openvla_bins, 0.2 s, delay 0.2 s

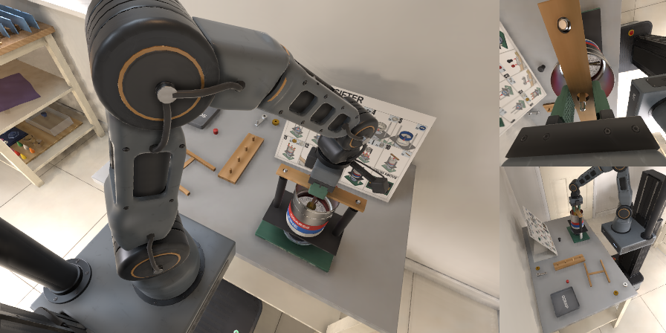R 163 44 593, -4 63 78, -47 67 -57, 31. Base. Camera 741, 5 -62 -78

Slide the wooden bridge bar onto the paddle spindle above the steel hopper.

128 130 131 128 128 128 1 128 128 128
